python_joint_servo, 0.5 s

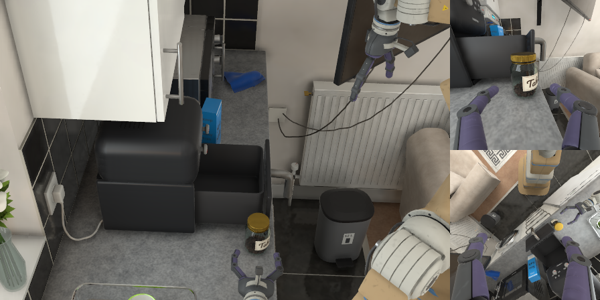R joints 157 -9 -141 71 -59 80 70, 394 -115 511, 0 -1 -100, -1 100 -1, 126, tips 0 -74 146, 0 74 147. L joints 4 20 -3 64 -50 25 85, 446 191 63, 67 -73 -10, -74 -68 0, 90, tips 0 52 146, 0 -54 147. Torso joints 692. Camera -174 931 1256, 54 -53 -65, -68 -73 2
right.servo_j([2.741, -0.157, -2.461, 1.246, -1.034, 1.395, 1.220])
right.gripper.move(0.126)
right.move_thumb(0.000, -0.074, 0.146)
right.move_index(0.000, 0.074, 0.147)
left.servo_j([0.062, 0.348, -0.052, 1.113, -0.881, 0.438, 1.488])
left.gripper.move(0.090)
left.move_thumb(0.000, 0.052, 0.146)
left.move_index(0.000, -0.054, 0.147)
torso.move(0.692)

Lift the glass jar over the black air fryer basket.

left.servo_j([0.207, 0.273, -0.145, 0.939, -0.826, 0.428, 1.445])
left.gripper.move(0.079)
left.move_thumb(0.000, 0.051, 0.146)
left.move_index(0.000, -0.051, 0.147)
